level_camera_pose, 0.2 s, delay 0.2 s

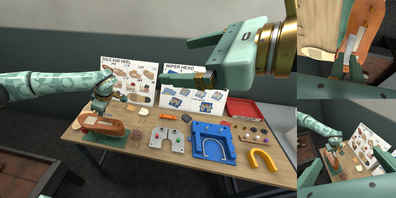R 67 111 234, -68 39 62, 56 -26 78, 110. L -225 442 371, -33 94 8, -22 1 -98, 13. Base. Head 11 44. Camera 1428, 0 69 72, 100 0 0
R517528308432539562556474578110 L444610343467594508478501402013 B500500500 E500500

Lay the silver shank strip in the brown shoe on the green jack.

L443611342467594507479500402000
